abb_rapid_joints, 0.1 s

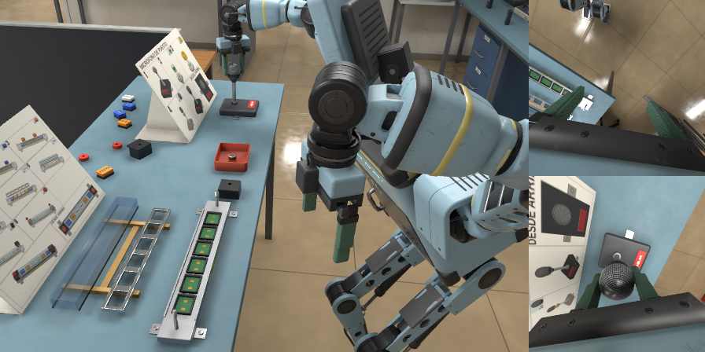R joints 34 126 -32 65 -46 83 45, 325 -742 1019, 0 -1 -100, -99 -11 0, 51. L joints 16 136 41 90 -45 103 -151, 440 345 1174, 0 0 -100, 0 100 0, 110. Torso joints 325. Base. Camera 679 820 1604, -25 -80 -55, -96 28 1
T_ROB_R: MoveAbsJ [34.0,125.9,-31.5,64.9,-45.7,82.8,45.0], vmax, fine, tool0;
T_ROB_R: g_MoveTo 51.2;
T_ROB_L: MoveAbsJ [15.9,135.9,41.1,90.1,-45.1,102.8,-150.9], vmax, fine, tool0;
T_ROB_L: g_MoveTo 110.0;
Set_torso [325.5];
Set_base [0.0,0.0,0.0];

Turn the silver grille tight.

T_ROB_R: MoveAbsJ [31.1,128.6,-34.7,64.9,-39.5,80.0,70.0], vmax, fine, tool0;
T_ROB_R: g_MoveTo 41.6;
T_ROB_L: MoveAbsJ [15.8,136.0,41.1,90.0,-45.1,102.7,-150.9], vmax, fine, tool0;
